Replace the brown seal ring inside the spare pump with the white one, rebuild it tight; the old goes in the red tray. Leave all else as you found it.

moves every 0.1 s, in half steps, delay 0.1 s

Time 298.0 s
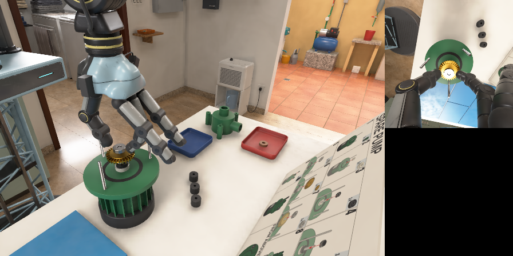C531 R465567351500600500597500476033t500470676i530623659m500527678r470625657e379422368

R497500501501402498500e478516457
R498500499500402500500
R500500500500404500500
R502500501500404500500e481524451
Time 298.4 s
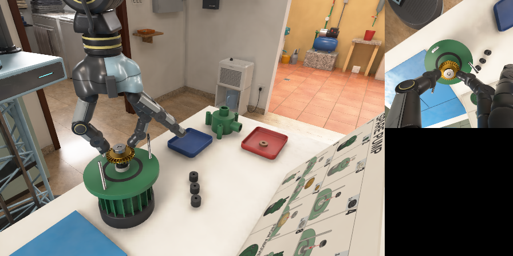C531 R465567351501600500589499546033t500470676i530623659m500527678r470625657e375425359

R500500500500402500500
R500500500502402501500
R500500500502402501500
R500500500500402500500e481534447
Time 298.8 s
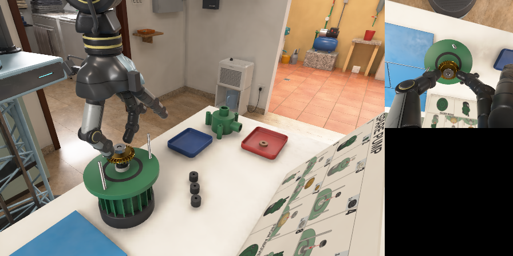C531 R465567351500600501537499593034t500470676i530623659m500527678r470625657e371430349

R498502499500404500500
R498506499500404500500
R500508500500414500500
R502506501500450500500
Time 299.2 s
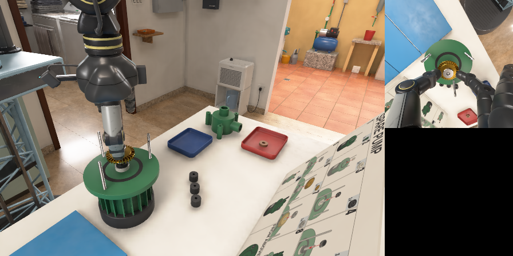C531 R465567351500600500467499595034t500470676i530623659m500527678r470625657e367437338

R500502500500484500500
hold
hold
R500500500t500502500i500502498m500498500
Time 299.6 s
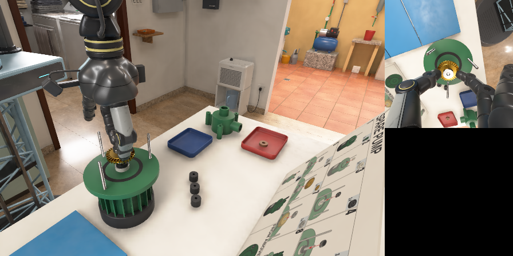C531 R465568351500600500447499585034t500470676i530623659m500527678r470625657e366440335

Rt500505500m500495500
hold
Rt500505500m500495500
Rt500500501m500495500
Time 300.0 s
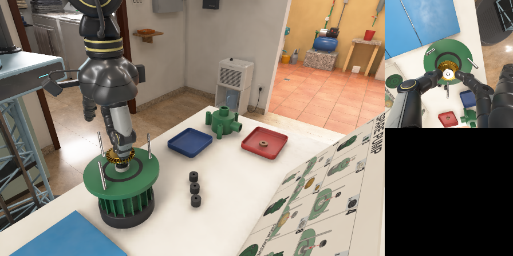C531 R465568351500600500447499585026t500474676i530622660m500523678r470625657e366440335

Rt500499500m500495500
Rt500502499m500498499
Rt500507498i500501499m500493497r500497503
Rt500511497i500497502m500488495r500493506
Rt500512496i500493505m500485494r500493506
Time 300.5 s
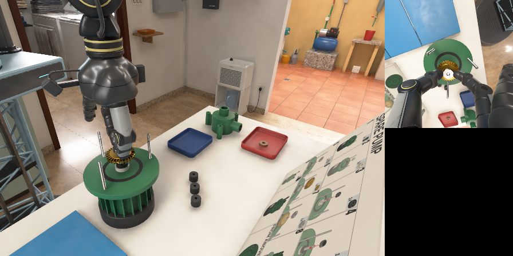C531 R465568351500600500447499585022t500475676i530621660m500520678r470624658e366440335

R499500502500512500500i500492506r500492506e500500500
R499500502500548500500i500495504m500485494r500492506
R499500502500580500500i500498501m500485495r500492506
R499500502500596500500r500492505
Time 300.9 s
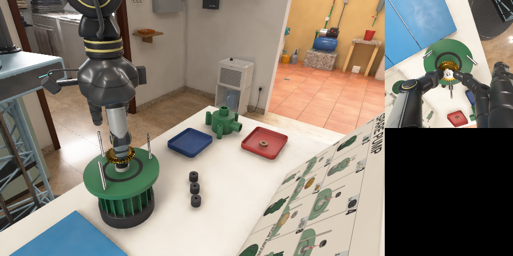C531 R465568351500600501467499595020t500476676i530608670m500520677r470614666e367439336

R499500502500600500500r500492505
R500500500500600500500i500502498r500492505e517470548
R499500502500598500500r500492505
R499500502500598500500
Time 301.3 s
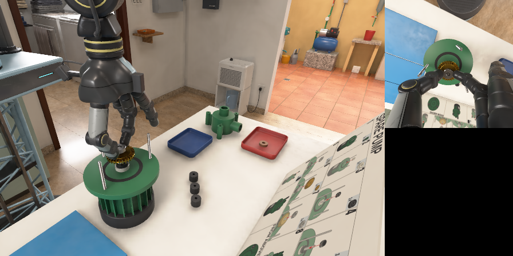C531 R465568351500600500538499593020t500476676i530603674m500519678r470604672e371431347

R499500502500598500500
R499500502500598500500
R497500501500598500500e518480542
R497500501500598500500
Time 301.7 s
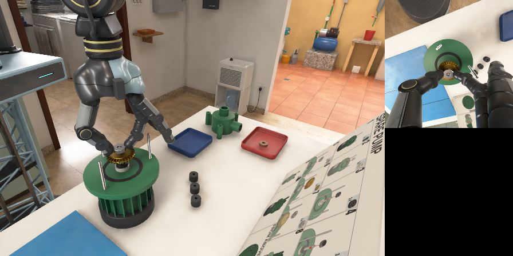C531 R465568351501600500589499546020t500476675i530602674m500519678r470600675e375426358

R497500501500598500500
R499500502500598500500
R499500502500600500500
R497500501500600500500e517490534
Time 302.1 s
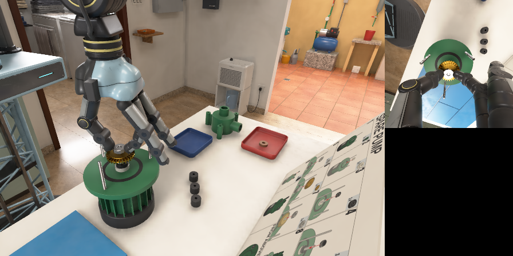C531 R465568351501600500597499476020t500476675i530602674m500520678r470600675e379422366

R497500501499598502500
R497500501499598502500
R499500502500598500500
R497500501500598500500
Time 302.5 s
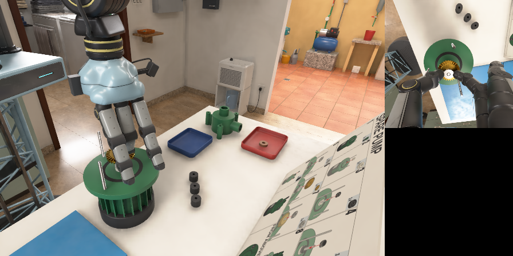C531 R465568350500600499557499418020t500477675i530602674m500520678r470600675e383420374

R497500501500598500500
R499500502499598502500e514498526
R497500501499598502500
R497500501500598500500
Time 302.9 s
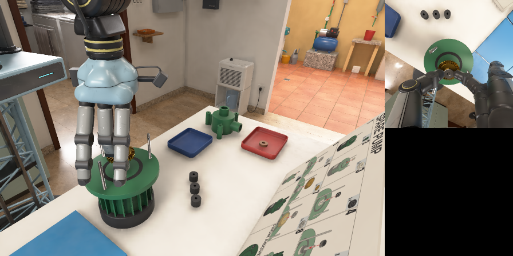C531 R465568350500600499489499401020t500477675i530602674m500520678r470600675e386419380

R498500504498598499500
R496500503499598502500
R497500501499598502500
R499500502500598500500e514500522
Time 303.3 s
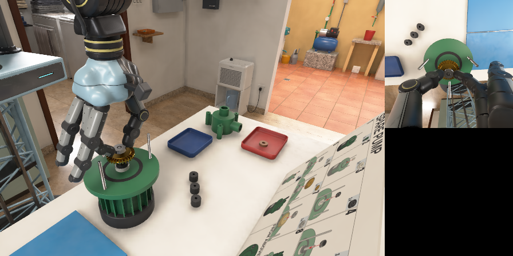C531 R465568351499600500426499432020t500477675i530602674m500520678r470600675e390419386

R498500504500598500500
R497500501499598502500
R499500502499586502500
R499500502499550502500
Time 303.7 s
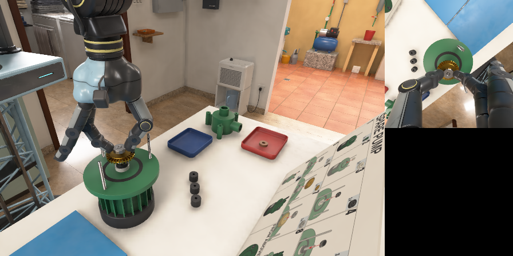C531 R465568351499600500400499497020t500476675i530602674m500519678r470600675e393419391

R497500501500516500500
hold
hold
Rt500507498i500504498m500490496
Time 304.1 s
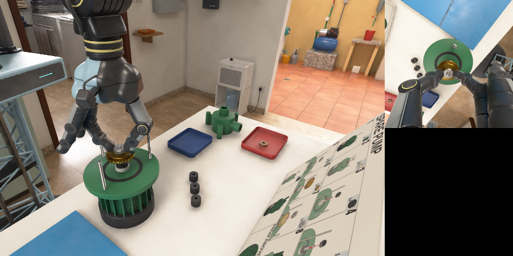C531 R465568351500600500401499511020t500476675i530602674m500519678r470600675e394419393

Rt500502499i500501499m500498499
R499500502t500499500i500500499m500501500
R499500502500490500500i500499501
R499496502500458500500i500496502m500501500
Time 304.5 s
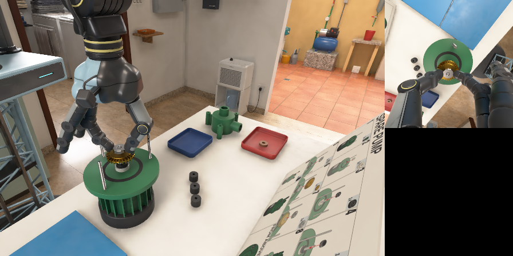C531 R465568351499600500401499511023t500475676i530602674m500521678r470600675e394419393

R498492499500426500500t500499500i500498502m500501500e483498479
R499494497500408500500t500496500i500502499m500505500r500505497e481498474
R501498498500404500500t500495500i500503499
R502500501500404500500t500497500i500505497m500504500r500504498
